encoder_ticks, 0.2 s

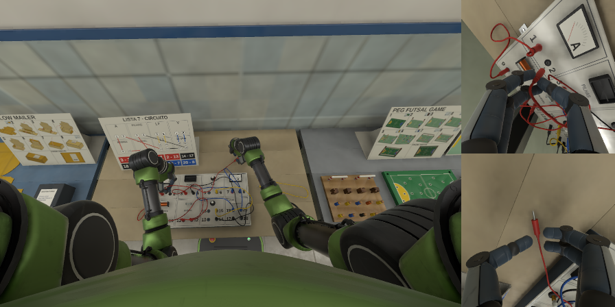R joints -20 6 85 13 -53 159, 531 -35 36, 0 0 -100, -80 -60 0, 15, tips 0 -16 130, 12 15 130, -12 15 130. L joints 16 -12 117 19 -100 133, 332 291 107, -38 12 -92, 71 -59 -38, 0, tips 0 7 143, 12 -12 147, -12 2 141. Torso joints 716. Base. Head 0 62. Camera 96 0 905, 47 0 -88, 0 -100 0
1820,2115,3019,2199,1445,3859,15,0,-16,130,12,15,130,-12,15,130,2233,1910,3384,2263,912,3558,0,0,7,143,12,-12,147,-12,2,141,716,0,0,2048,2048,2753

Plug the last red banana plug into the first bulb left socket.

1831,2127,2959,2245,1476,3785,14,0,-16,130,12,15,130,-12,15,130,2239,1898,3367,2265,947,3541,0,0,-14,131,12,16,132,-12,11,136,716,0,0,2048,2047,2753
